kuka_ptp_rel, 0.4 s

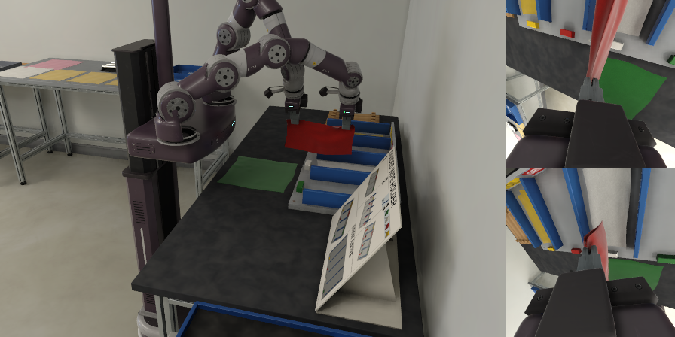R joints -29 60 -2 57 27 55 16, 541 177 1050, 0 42 -91, -1 -91 -42, 2. L joints -19 26 -6 133 143 -41 -130, 356 180 1051, 1 41 -91, 0 -91 -41, 2. Torso joints 777. Base. Camera 589 -1282 1567, -23 87 -44, 97 26 0

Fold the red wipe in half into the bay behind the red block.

R: PTP_REL {A1 -0.05, A2 -0.32, A3 0.11, A4 0.39, A5 0.04, A6 -0.23, A7 -0.07}
R: GRIP(1.0)
L: PTP_REL {A1 -0.08, A2 -0.18, A3 0.02, A4 0.20, A5 -0.05, A6 0.04, A7 0.15}
L: GRIP(1.1)
SET_base({forward 56.9, left 102.6, turn_left 0.09})
